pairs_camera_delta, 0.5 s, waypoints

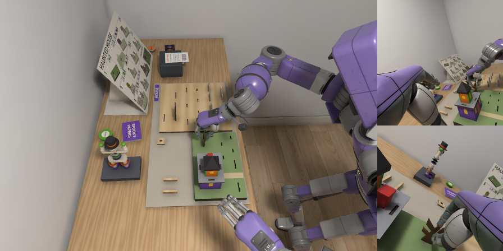R 59 39 996, -11 62 78, -99 -14 -3, 5, tips 15 32 124, 15 62 125, 6 42 72, -10 40 65. L 140 228 658, -10 6 99, 68 73 2, 96, tips 15 12 123, 21 -106 124, 4 -106 125, -13 -107 122. Base. Camera 887, 0 -62 -78

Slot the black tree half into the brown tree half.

R: position x=-4 y=-22 z=-18 grip=+1 thumb thumb_x=+0 thumb_y=+0 thumb_z=+0 index index_x=+0 index_y=-1 index_z=+0 middle middle_x=+0 middle_y=+1 middle_z=+2 ring ring_x=+0 ring_y=+0 ring_z=+0 | base forward=+0 left=+0 turn_left=+0.0
